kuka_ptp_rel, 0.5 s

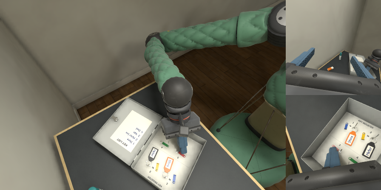R joints 50 52 -45 131 -99 80 -5, 616 -137 22, 17 52 -84, 95 -32 0, 0. L joints 47 50 -18 120 -93 47 -12, 753 225 317, 59 -81 -7, -81 -58 -13, 110. Torso joints 467. Camera 786 -56 576, -26 -51 -82, -84 54 -6

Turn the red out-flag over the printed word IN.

R: PTP_REL {A1 0.65, A2 0.28, A3 0.64, A4 0.58, A5 1.04, A6 0.42, A7 0.54}
